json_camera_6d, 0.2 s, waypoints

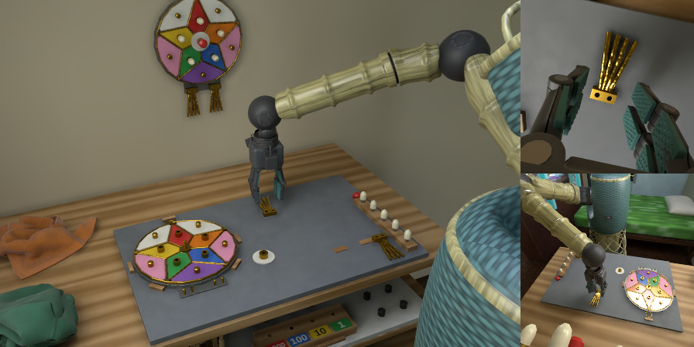R 19 51 1482, 3 88 48, 96 -16 24, 52. Camera 1626, -3 -87 -49
{"arm": {"position": [0.019, 0.051, 1.482], "rotation": [-0.292, -0.453, 0.842, 0.956, -0.164, 0.243], "gripper": 0.052}}

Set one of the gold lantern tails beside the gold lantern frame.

{"arm": {"position": [0.019, 0.051, 1.483], "rotation": [-0.291, -0.455, 0.842, 0.956, -0.162, 0.243], "gripper": 0.052}}
